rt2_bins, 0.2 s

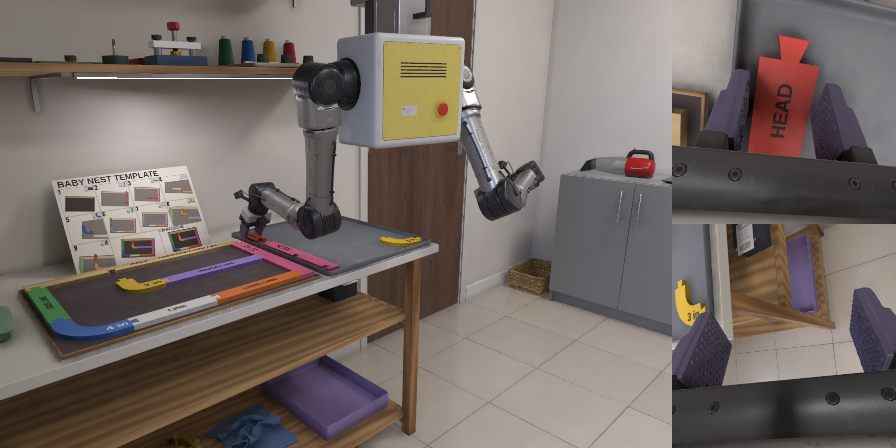R 107 -496 129, 74 38 -55, 14 -90 -42, 94. L 522 232 31, 49 8 -87, 14 -99 -1, 50. Base. Camera -1076 914 513, 81 -53 -26, -55 -84 -1

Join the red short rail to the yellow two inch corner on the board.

0 128 128 128 128 128 128 0 128 128 125 128 128 128 119 128 128 128
